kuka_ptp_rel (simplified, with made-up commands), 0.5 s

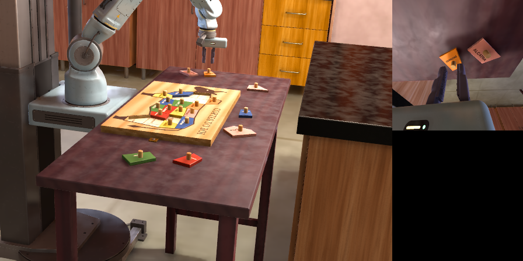R joints -19 33 33 107 -39 56 -50, 413 328 66, 0 -1 -100, -99 -16 0, 20. Torso joints 466. Base. Camera 846 -1803 575, -20 92 -35, 97 23 5

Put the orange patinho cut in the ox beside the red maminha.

PTP_REL {A1 -2.56, A2 2.43, A3 -1.12, A4 -1.76, A5 -0.81, A6 -0.79, A7 3.24}
